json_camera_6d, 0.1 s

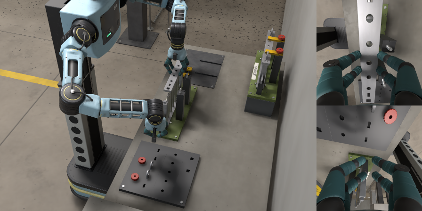R -9 110 1626, 2 42 91, -100 -5 4, 11, tips 18 -15 130, 19 13 130, -19 13 130, -19 -13 130. L 86 -168 1809, 0 73 69, 95 21 -22, 29, tips 18 22 130, 19 -23 130, -19 -23 130, -19 22 130. Base. Camera 1319, 0 -73 -68
{"right": {"position": [-0.009, 0.110, 1.626], "rotation": [-0.064, 0.905, -0.421, -0.998, -0.051, 0.043], "gripper": 0.011, "thumb": [0.018, -0.015, 0.130], "index": [0.019, 0.013, 0.130], "middle": [-0.019, 0.013, 0.130], "ring": [-0.019, -0.013, 0.130]}, "left": {"position": [0.086, -0.168, 1.809], "rotation": [0.305, -0.655, 0.691, 0.952, 0.209, -0.223], "gripper": 0.029, "thumb": [0.018, 0.022, 0.130], "index": [0.019, -0.023, 0.130], "middle": [-0.019, -0.023, 0.130], "ring": [-0.019, 0.022, 0.130]}, "base": [0.000, 0.000, 0.000]}

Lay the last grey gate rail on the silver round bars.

{"right": {"position": [-0.021, 0.171, 1.608], "rotation": [-0.261, 0.914, -0.311, -0.956, -0.199, 0.217], "gripper": 0.017, "thumb": [0.018, -0.017, 0.131], "index": [0.019, 0.016, 0.131], "middle": [-0.019, 0.016, 0.131], "ring": [-0.019, -0.017, 0.131]}, "left": {"position": [0.073, -0.134, 1.797], "rotation": [0.306, -0.648, 0.697, 0.952, 0.208, -0.225], "gripper": 0.014, "thumb": [0.018, -0.005, 0.118], "index": [0.020, 0.019, 0.104], "middle": [-0.018, 0.019, 0.105], "ring": [-0.018, -0.019, 0.105]}, "base": [0.000, 0.000, 0.000]}
